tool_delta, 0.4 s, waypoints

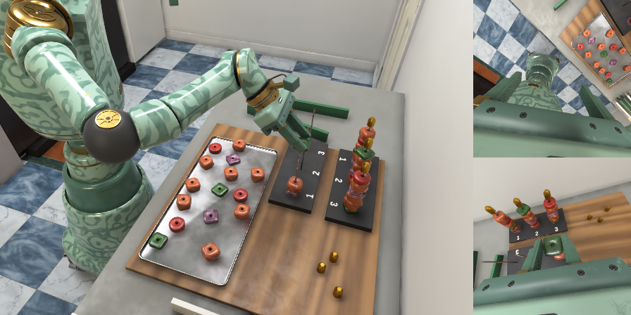R 146 515 596, 67 71 -24, -34 1 -94, 35. L -156 302 904, 0 100 0, 17 0 -98, 110. Base. Camera 1539, 0 69 72, 100 0 0

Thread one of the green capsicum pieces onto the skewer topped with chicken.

R477501523500500500499 L500500500 B500500500
